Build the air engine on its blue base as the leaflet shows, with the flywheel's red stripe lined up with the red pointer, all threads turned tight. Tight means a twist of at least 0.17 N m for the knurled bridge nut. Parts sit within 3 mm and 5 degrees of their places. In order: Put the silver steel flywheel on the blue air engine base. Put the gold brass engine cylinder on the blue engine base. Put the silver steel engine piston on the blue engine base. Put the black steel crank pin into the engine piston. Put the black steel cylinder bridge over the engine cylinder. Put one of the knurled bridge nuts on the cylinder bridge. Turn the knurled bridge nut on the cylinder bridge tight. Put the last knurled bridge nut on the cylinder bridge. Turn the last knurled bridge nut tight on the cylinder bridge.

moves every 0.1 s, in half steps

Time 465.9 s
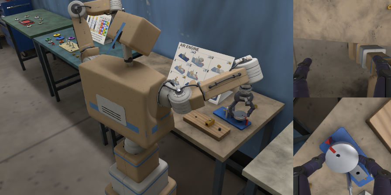C534 R612720522499600500401499512063t500460646i500539646e593629475 L451655617500600500574500433126t500575646i500426647e402588592

R497504499
R497504499
R497504499
R497504499e503518505
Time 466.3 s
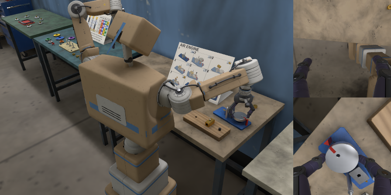C534 R612722522499600500401499512063t500460646i500539646e593630475 L451655617500600500574500433126t500575646i500426647e402588592

R497500499e503514501
hold
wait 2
R497494499
hold
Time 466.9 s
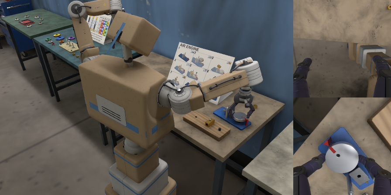C534 R612723522499600500401499512063t500460646i500539646e593632475 L451655617500600500574500433126t500575646i500426647e402588592

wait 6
R497496499t500517497i500474495
Rt500505499i500492499
Rt500499500i500501500
Rt500497500i500503500
Rt500495500i500505500
Rt500493500i500508500
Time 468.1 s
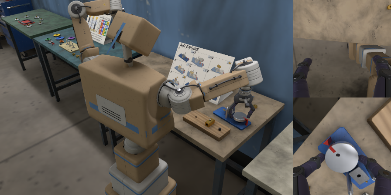C534 R612722522499600500401499512072t500455646i500543647e593632475 L451655617500600500574500433126t500575646i500426647e402588592

Rt500495500i500506500
Rt500498500
R498494496i500501500
R497476497
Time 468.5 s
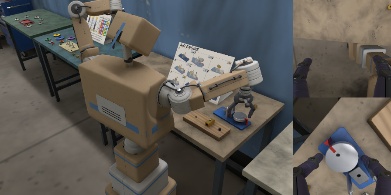C534 R612722522499600500401499512080t500451646i500548647e593631475 L451655617500600500574500433126t500575646i500426647e402588592

R491456491
R471438471
R450428455
R435426440e489448434
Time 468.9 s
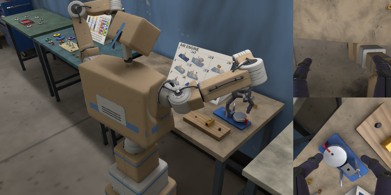C534 R605708515500600501401499512080t500451646i500548647e593625466 L451655617500600500574500433126t500575646i500426647e402588592

R423426430497500499500e480438428
R421430429e477450431
R425434433e472452434
R443450447e476466452
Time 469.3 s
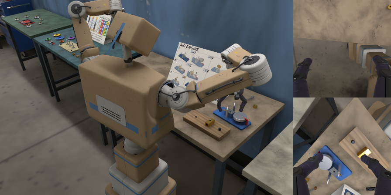C534 R589694501501600501401501512080t500451646i500548647e588614449 L451655617500600500574500433126t500575646i500426647e402588592

R458464462
R480482481
R492492493
hold
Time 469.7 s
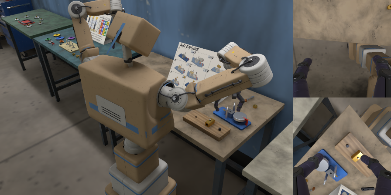C534 R586691497500600500401500512080t500451646i500548647e586612444 L451655617500600500574500433126t500575646i500426647e403588592

hold
hold
R497488499e509506505 L497488497e504488498
R497474499e513498505 L497474499e504474498
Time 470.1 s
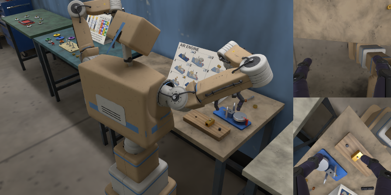C534 R585689497500600500401500512080t500451646i500548647e587612445 L451653617500600500574500433126t500575646i500426647e403587591

R499460498e508478503 L499460498e504462500
R499450498e501460502 L499450498e505456497
R497448499e497454503 L497448499e507454497
R497450499e499456503 L497452499e505456497
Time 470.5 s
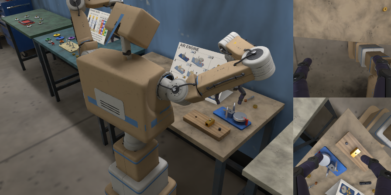C534 R586679497500600500401500512080t500451646i500548647e587605445 L451643617500600500574500433126t500575646i500426647e403578590

R497454499e499458503 L497456499e504458500
R497460499e501460502 L497460499e503460503
R497458499e499458503 L499458498e503458501
R497456499e499458503 L498456496e504458500
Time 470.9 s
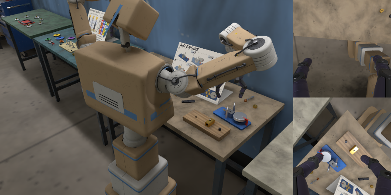C534 R586670497500600500401500512080t500451646i500548647e587596445 L451634617500600500574500433126t500575646i500426647e403569590

R497456499e501460502 L497456497e504458500
R497460497e501460502 L497460499e503460503
R497464499e501462502 L497466499e501462506
R497476499e503470503 L497476499e500472509
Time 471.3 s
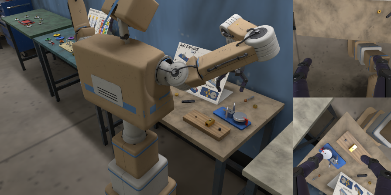C534 R585662497500600500401500512080t500451646i500548647e587587445 L451626617500600500574500433126t500575646i500426647e403560590

hold
R499496498
hold
hold
hold
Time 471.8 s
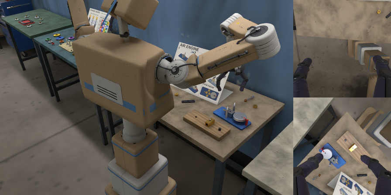C534 R586662497500600500401500512080t500451646i500548647e587585445 L451625617500600500574500433126t500575646i500426647e403559591

B500500499
B500500495
B501500489
B502500482
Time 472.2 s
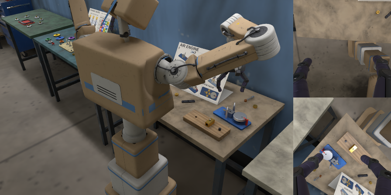C534 R585662495500600500401500514080t500451646i500548647e587585443 L454625618500600500573500431126t500575646i500426647e404559592

B503500473
B504500467
B504500460
B504500453
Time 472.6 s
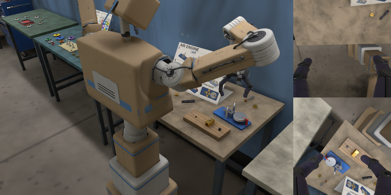C534 R585662483500600500403500525080t500451646i500548647e581585433 L468626620500600500565500424126t500575646i500426647e415559599

B505500447
B506500443
B507500436
L499498498 B507500433
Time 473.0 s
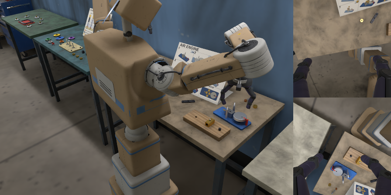C534 R582662464500600500409500542080t500451646i500548647e570585416 L491625620500600500550500413126t500575646i500426647e434559609

B507500428
B507500425
B508500420
B509499418
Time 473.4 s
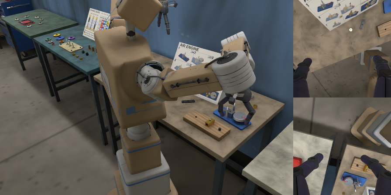C534 R573662441500600500421500562080t500451646i500548647e550585397 L520625614500600500529500404126t500575646i500426647e462559616

B509499417
B508500416
B508500418
B508500418
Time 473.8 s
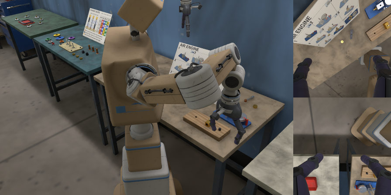C534 R557662419500600500440500580080t500451646i500548647e524585382 L550625599500600500504500400126t500575646i500426647e494559616

B508500419
B508500418
B508499421
B508499425
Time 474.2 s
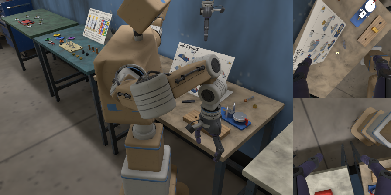C534 R537662402500600500461500592080t500451646i500548647e496585375 L574625579500600500479500402126t500575646i500426647e524559608

B507500429
B507500432
B507500437
B506500443
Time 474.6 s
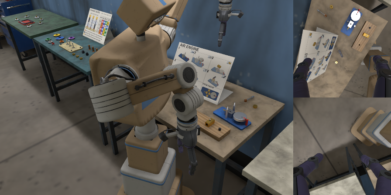C534 R518662392500600500480500598080t500451646i500548647e471585374 L589625558500600500460500408126t500575646i500426647e547559597

B505500448
B504500454
B504500460
B504500467
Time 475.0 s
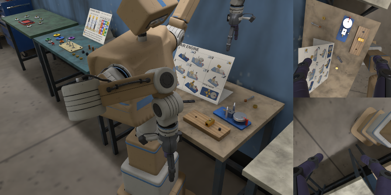C534 R505662388500600500493500600080t500451646i500548647e455585376 L597625543500600500448500414126t500575646i500426647e561559586

B503500474
B502500481
B501500489
hold
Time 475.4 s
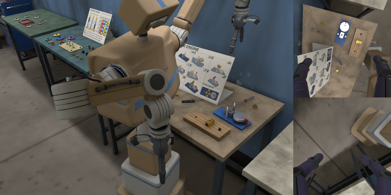C534 R500662387500600500498500600080t500451646i500548647e448585377 L600625536500600500444500417126t500575646i500426647e567559581

hold
hold
hold
L489520496500502500500t500493500i500507500
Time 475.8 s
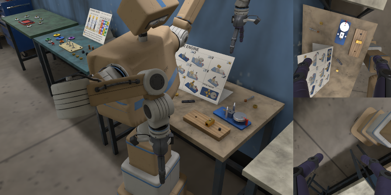C534 R500662387500600500498500600080t500451646i500548647e448585377 L599626536500600500444500417126t500574646i500426647e567559581

L480546490500504500500t500488500i500512500
L470574483500506500500t500489500i500511500
L463596477500508500500t500491500i500511500
L460606475498508501500t500493500i500511500e559552499
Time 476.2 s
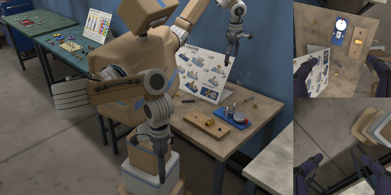C534 R500662387500600500498500600080t500451646i500548647e448585377 L593644532500600502440501420102t500560646i500441647e574565583

L456612472498510501500t500495500i500511500e567558487
L459610473497510499500t500495500i500511500e562556471
L456612472496510500500t500494500i500511500e554548455
L454614473496510502500t500493500i500511500e556556441
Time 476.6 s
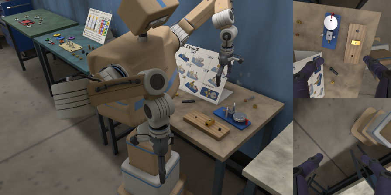C534 R500662387500600500498500600080t500451646i500548647e448585377 L584669526500600501434501425081t500553646i500455647e587576577

L457610474498508501500t500492500i500504500e557564427
L456612472497510499500t500492500i500505500
L456612472497510499500t500492500
L457612474497510499500t500502500i500501500
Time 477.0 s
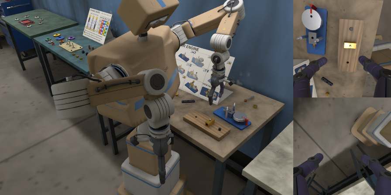C534 R500662387500600500498500600080t500451646i500548647e448585377 L575693519500600501429501429066t500543646i500460647e598590558

L460606475497508499500t500494499i500515497
L469586481497506499500t500496500i500501500
L483558492497504499500t500496500e509566476
L491530500t500499500i500494501e507540497
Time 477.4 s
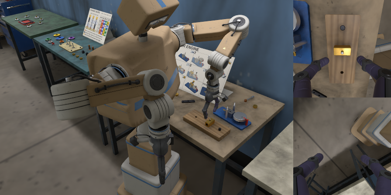C534 R500662386500600500498500600080t500451646i500548647e448585377 L570710515500600501427500432060t500540646i500463647e601607545

Le503514503
hold
hold
L500498500500502500500
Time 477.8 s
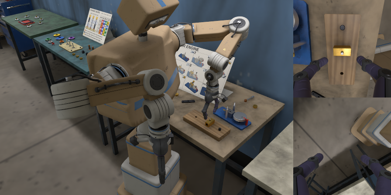C534 R500662387500600500498500600080t500451646i500548647e448585377 L570710515500600500427500432061t500539646i500462647e601609545

hold
L498510501500502500500
L500530500500508500500
L502544499500508500500
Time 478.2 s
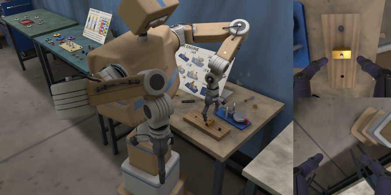C534 R500662387500600500498500600080t500451646i500548647e448585377 L570715515500600501424500435061t500539646i500462647e601612544

L501548502498504501500
L499536503e502540508
L500516504e502522508
Le501508502
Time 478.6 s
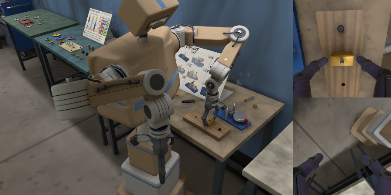C534 R500662387500600500498500600080t500451646i500548647e448586378 L570722515499600500423499436061t500539646i500462647e602620544

hold
hold
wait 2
L498496501
hold
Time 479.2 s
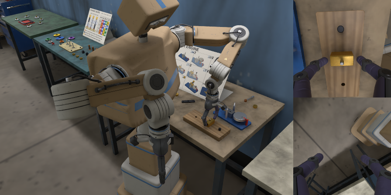C534 R500662387500600500498500600080t500451646i500548647e448586378 L570721515500600500423499436061t500539646i500462647e602619545

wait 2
Lt500495500i500505500
hold
Lt500495500i500505500
Lt500495500i500505500
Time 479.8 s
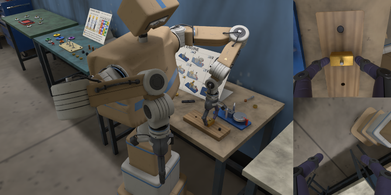C534 R500662387500600500498500600080t500451646i500548647e448586378 L570721515500600500423499436052t500535646i500466647e602619544

Lt500495500i500505500
Lt500495500i500501500
Lt500496499i500507499
Lt500486496i500522494
Lt500477492i500535487
Lt500474491i500539484
Lt500473490i500539483
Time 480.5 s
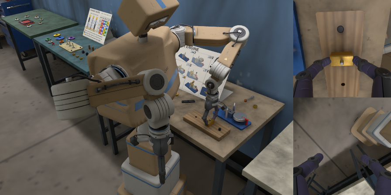C534 R500662387500600500498500600080t500451646i500548647e448586378 L570721515500600500423499436043t500529646i500469646e602619544

Li500539484
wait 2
L500478504500498500500
L506458508500490500500
L527446521500464500500
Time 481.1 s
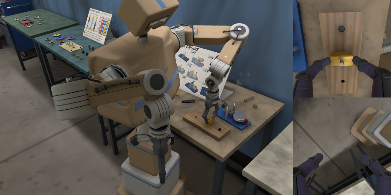C534 R500662386500600500498500600080t500451646i500548647e448586378 L571717515500600500425499433043t500529645i500469646e602616546

L551438534500436500500
L563440541500418500500
L567446544502412499500
L569450545502410499500
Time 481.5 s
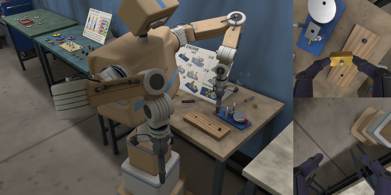C534 R500662387500600500498500600080t500451646i500548647e448586378 L583705523500600499473499404043t500529645i500469646e602607565

L569454545500408500500e484476576
L567470544500410500500e485484562
L564492543500414500500
L550524532502434499500
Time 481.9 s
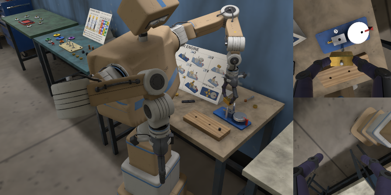C534 R500662387500600500498500600080t500451646i500548647e448585377 L598700532500600499539499408043t500529645i500469646e599604580

L532550522502456499500
L514554511501480497500e506548499
L502544504e506538493
L496522500499500498500e503520492
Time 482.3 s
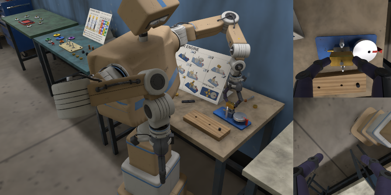C534 R500662387500600500498500600080t500451646i500548647e448585377 L603711536500600500557500418043t500529645i500469646e599613581

L497504499e501508493
Le501498497
hold
hold
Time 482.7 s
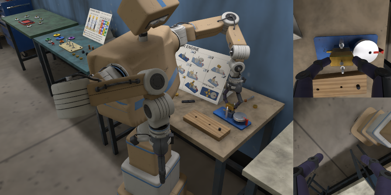C534 R500662387500600500498500600080t500451646i500548647e448585377 L603712535500600499557499418043t500529645i500469646e599613581

hold
hold
hold
L497494499
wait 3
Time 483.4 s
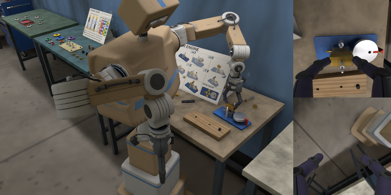C534 R500662387500600500498500600080t500451646i500548647e448585377 L603711535500600500557499418043t500529645i500469646e600613581

L498500501501500502500
L498504501
L499506503502502504500
L499504503
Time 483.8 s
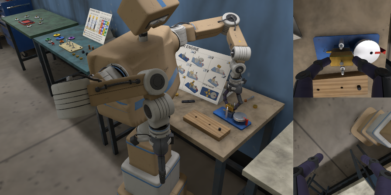C534 R500662387500600500498500600080t500451646i500548647e448585377 L603713535498600501557501418043t500529645i500469646e600614580

hold
L498500501
L498504501
L498506501
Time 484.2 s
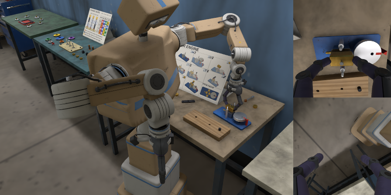C534 R500662387500600500498500600080t500451646i500548647e448585377 L603714535498600501557501418043t500529645i500469646e600614579

L498508501
L498508501
L498508501
L496504502
